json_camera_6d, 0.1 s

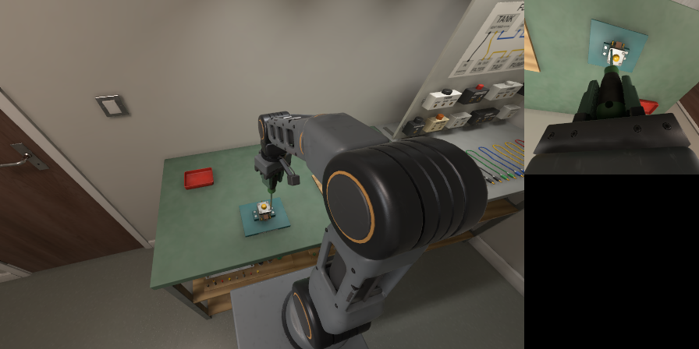R 31 15 622, 0 69 72, -78 45 -43, 31. Base. Head -15 47. Camera 714, 0 -68 -73
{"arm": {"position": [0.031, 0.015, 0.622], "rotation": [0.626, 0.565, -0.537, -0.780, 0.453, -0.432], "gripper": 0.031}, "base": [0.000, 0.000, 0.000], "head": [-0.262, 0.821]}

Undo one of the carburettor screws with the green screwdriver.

{"arm": {"position": [0.028, 0.012, 0.625], "rotation": [0.541, 0.615, -0.574, -0.841, 0.395, -0.370], "gripper": 0.023}, "base": [0.000, 0.000, 0.000], "head": [-0.262, 0.821]}
